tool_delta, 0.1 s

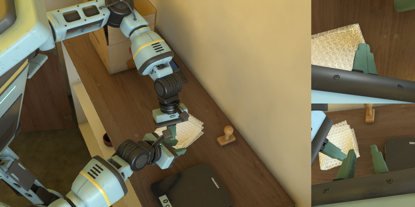R 93 944 685, 66 53 53, 62 0 -78, 30. L 80 1012 768, 10 94 -32, -95 0 -31, 0. Camera 1840, 2 73 68, 100 -2 0

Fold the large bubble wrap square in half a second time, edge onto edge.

R500500500 L507495503
